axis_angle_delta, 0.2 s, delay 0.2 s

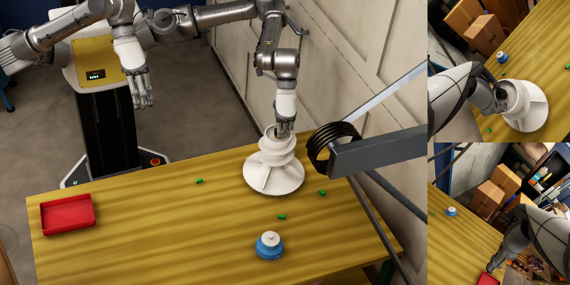R 615 12 527, 0 0 -100, 100 0 0, 104, tips 9 -10 133, 25 112 135, 7 113 135, -11 113 131. L 602 462 223, -13 5 -99, -94 32 14, 22, tips 15 -26 134, 16 -80 135, 7 -47 80, -11 -44 71. Base. Camera 1828 -244 1544, -66 26 -70, 35 94 1

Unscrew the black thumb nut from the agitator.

right position: -0.1 0.0 0.0; rotation: 0.40 -0.91 -0.04 0.1
left position: 0.4 -0.1 -0.6; rotation: -0.28 -0.70 -0.66 10.0; gripper: 1.7; thumb: 0.1 -0.5 0.0; index: 0.0 0.0 0.0; middle: 0.0 0.0 -0.1; ring: -0.1 0.0 -0.1
base: 0.0 0.0 0.0
